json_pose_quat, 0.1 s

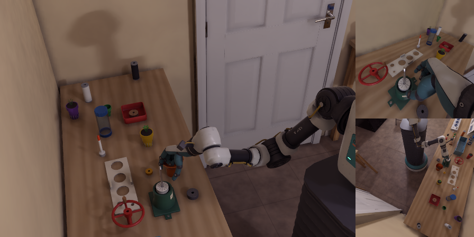R 512 -414 989, 45 13 -88, 29 -96 0, 38, tips 15 11 124, 15 83 126, 6 44 74, -10 41 66, -21 39 59. Base. Camera 850 554 2097, -29 -71 -64, -91 41 -5
{"arm": {"position": [0.512, -0.414, 0.989], "rotation": [0.033, -0.960, -0.141, -0.238], "gripper": 0.038, "thumb": [0.015, 0.011, 0.124], "index": [0.015, 0.083, 0.126], "middle": [0.006, 0.044, 0.074], "ring": [-0.010, 0.041, 0.066], "little": [-0.021, 0.039, 0.059]}, "base": [0.000, 0.000, 0.000]}

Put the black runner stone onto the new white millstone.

{"arm": {"position": [0.476, -0.412, 1.000], "rotation": [0.033, -0.963, -0.137, -0.231], "thumb": [0.015, 0.010, 0.124], "index": [0.015, 0.084, 0.126], "middle": [0.006, 0.044, 0.073], "ring": [-0.010, 0.040, 0.066]}}
